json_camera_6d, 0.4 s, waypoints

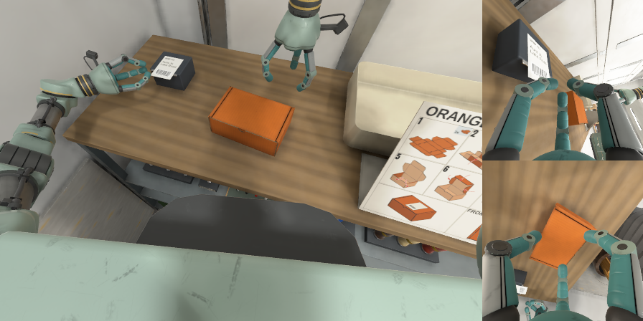R 119 -216 541, 0 50 87, -43 78 -45, 75, tips 0 -46 146, 40 23 147, -39 23 147. L -314 -292 687, 81 -44 38, 4 -61 -79, 18, tips 0 17 146, 14 -9 147, -15 -9 146. Base. Head 5 60. Camera 1419, 0 -50 -87
{"right": {"position": [0.119, -0.216, 0.541], "rotation": [0.904, 0.373, -0.210, -0.428, 0.784, -0.450], "gripper": 0.075, "thumb": [0.000, -0.046, 0.146], "index": [0.040, 0.023, 0.147], "middle": [-0.039, 0.023, 0.147]}, "left": {"position": [-0.314, -0.292, 0.687], "rotation": [-0.581, -0.659, 0.477, 0.042, -0.609, -0.792], "gripper": 0.018, "thumb": [0.000, 0.017, 0.146], "index": [0.014, -0.009, 0.147], "middle": [-0.015, -0.009, 0.146]}, "base": [0.000, 0.000, 0.000], "head": [0.095, 1.044]}

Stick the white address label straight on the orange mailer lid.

{"right": {"position": [0.119, -0.189, 0.588], "rotation": [0.904, 0.373, -0.210, -0.428, 0.784, -0.450], "gripper": 0.076, "thumb": [0.000, -0.046, 0.146], "index": [0.040, 0.023, 0.147], "middle": [-0.040, 0.023, 0.147]}, "left": {"position": [-0.315, -0.265, 0.734], "rotation": [-0.582, -0.659, 0.476, 0.042, -0.610, -0.792], "gripper": 0.018, "thumb": [0.000, 0.017, 0.146], "index": [0.015, -0.008, 0.147], "middle": [-0.014, -0.009, 0.146]}, "base": [0.000, 0.000, 0.000], "head": [0.094, 1.044]}
